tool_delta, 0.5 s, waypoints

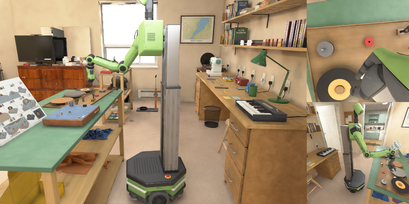R -587 333 1935, -53 57 62, 38 82 -43, 10, tips 15 29 125, 15 65 126, 6 44 74, -10 40 67. Base. Camera 475, 0 27 96, 100 0 0

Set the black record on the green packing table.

R502569553500495496501t500500500i500500501m500500500r500500500 B500500500
